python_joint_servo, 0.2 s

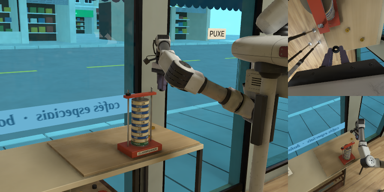R joints -68 113 72 95 65 105 57, 697 124 305, 0 0 -100, 100 -1 0, 22. Torso joints 690. Base. Camera -449 1069 583, 79 -58 -21, -59 -81 1
arm.servo_j([-1.188, 1.972, 1.248, 1.657, 1.127, 1.828, 0.986])
arm.gripper.move(0.022)
torso.move(0.690)
base.move(0.000, 0.000, 0.000)

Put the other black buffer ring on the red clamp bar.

arm.servo_j([-1.228, 2.005, 1.206, 1.552, 1.117, 1.910, 1.096])
arm.gripper.move(0.000)
